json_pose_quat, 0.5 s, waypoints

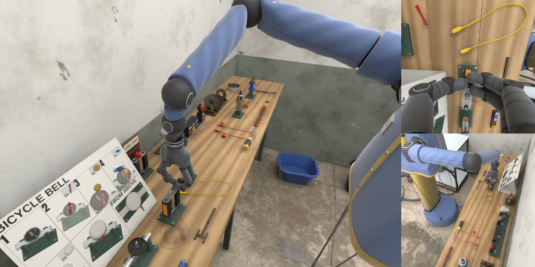R 696 95 114, 0 1 -100, -100 -5 0, 0, tips 0 -12 159, 15 6 158, -15 13 161. Base. Camera 333 610 736, 39 -75 -54, -88 -47 2
{"arm": {"position": [0.696, 0.095, 0.114], "rotation": [0.004, -0.726, 0.688, 0.001], "gripper": 0.000, "thumb": [0.000, -0.012, 0.159], "index": [0.015, 0.006, 0.158], "middle": [-0.015, 0.013, 0.161]}, "base": [0.000, 0.000, 0.000]}

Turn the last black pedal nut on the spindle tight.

{"arm": {"position": [0.700, 0.097, 0.114], "rotation": [0.003, -0.890, 0.457, 0.001], "gripper": 0.007, "thumb": [0.000, -0.016, 0.159], "index": [0.015, 0.013, 0.159], "middle": [-0.015, 0.015, 0.161]}}
